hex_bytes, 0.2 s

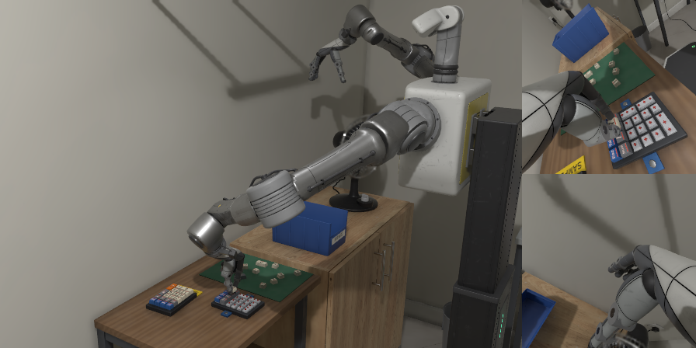R 236 265 1991, 0 100 0, -80 0 60, 104, tips 9 -10 133, 25 112 135, 7 113 135, -11 113 131. L -77 790 1446, -1 100 1, -51 1 -86, 3, tips 16 -37 135, 17 -65 136, 7 -47 73, -11 -44 65. Base. Camera 1647, 0 30 95, 100 -1 0

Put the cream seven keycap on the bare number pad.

8077FF7FF80080080000080080080080080080080080080080080080087B94383A7ED7FF85DFFF8008008008008008008017FF7F2800800800800800800
